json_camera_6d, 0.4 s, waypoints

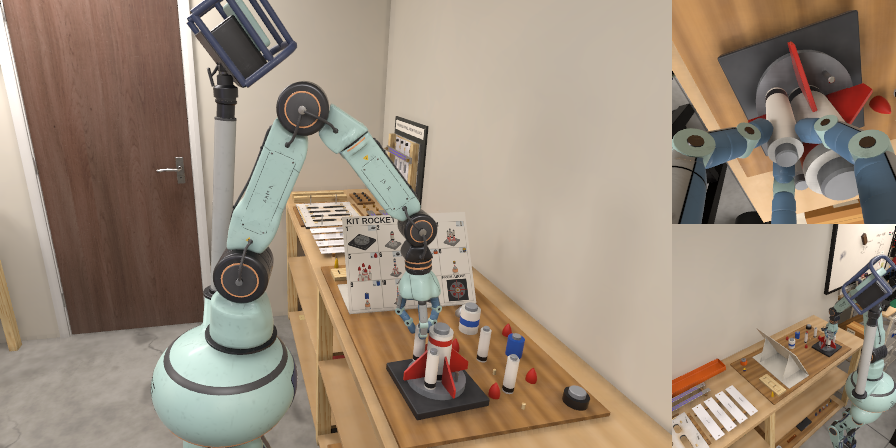R 198 246 1037, 9 96 27, 85 7 -52, 20, tips 0 -18 146, 16 9 146, -15 9 146. Base. Camera 1595, 2 -94 -34
{"arm": {"position": [0.198, 0.246, 1.037], "rotation": [0.519, -0.278, 0.808, 0.850, 0.071, -0.521], "gripper": 0.020, "thumb": [0.000, -0.018, 0.146], "index": [0.016, 0.009, 0.146], "middle": [-0.015, 0.009, 0.146]}, "base": [0.000, 0.000, 0.000]}

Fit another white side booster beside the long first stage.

{"arm": {"position": [0.198, 0.257, 1.041], "rotation": [0.519, -0.278, 0.808, 0.850, 0.071, -0.522], "gripper": 0.005, "thumb": [0.000, -0.003, 0.138], "index": [-0.005, -0.002, 0.134], "middle": [0.005, -0.002, 0.134]}, "base": [0.000, 0.000, 0.000]}
